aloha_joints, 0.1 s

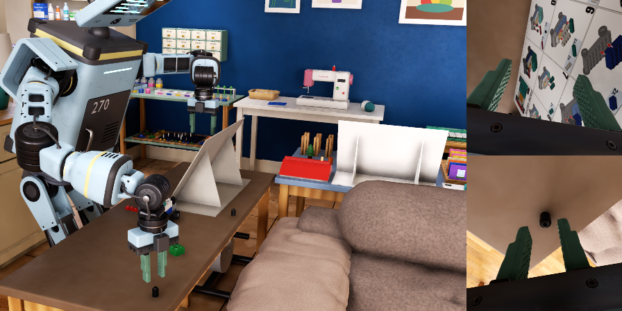R joints 72 54 -63 65 73 -77 40, 526 -490 58, 0 0 -100, 53 85 0, 30. L joints 110 62 -95 133 88 -87 -18, 350 250 238, 0 0 -100, 100 1 0, 70. Torso joints 464. Base. Camera 1010 -1412 655, -29 92 -28, 95 32 4
[1.920, 1.084, -1.651, 2.330, 1.534, -1.515, -0.314, 0.64, 1.263, 0.934, -1.108, 1.132, 1.267, -1.347, 0.698, 0.28, 0.464, 0.000, 0.000, 0.000]

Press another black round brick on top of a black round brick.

[1.919, 1.085, -1.651, 2.330, 1.534, -1.515, -0.314, 0.64, 1.260, 0.921, -1.106, 1.095, 1.262, -1.335, 0.694, 0.28, 0.464, 0.000, 0.000, 0.000]
